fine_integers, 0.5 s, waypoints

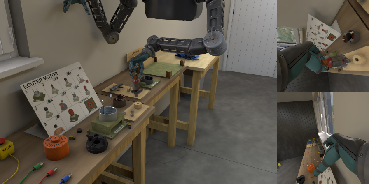R 468 -343 1402, 55 51 -66, 82 -50 29, 96, tips 15 -12 123, 21 106 124, 4 106 125, -13 107 122. L 375 -54 1054, 59 31 -74, -46 89 0, 10, tips 16 -29 124, 16 -64 125, 6 -44 63, -10 -42 57. Base. Camera 1564 589 1548, -81 -43 -40, -47 89 -1
46782,-34286,140153,-22981,-14914,-12178,9600,1493,-1202,12307,2112,10563,12425,394,10632,12533,-1255,10667,12163,37533,-5430,105361,-5712,23531,2178,1048,1622,-2874,12420,1583,-6412,12536,632,-4432,6311,-982,-4239,5658,0,0,0

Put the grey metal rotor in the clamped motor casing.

46801,-34277,140154,-22983,-14909,-12182,9600,1492,-1200,12307,2112,10562,12425,393,10631,12533,-1256,10666,12164,47028,-6831,112218,-2110,23953,839,0,1633,-5157,11628,1849,-4204,11686,629,-4429,6264,-980,-4255,5641,-3,-1,0
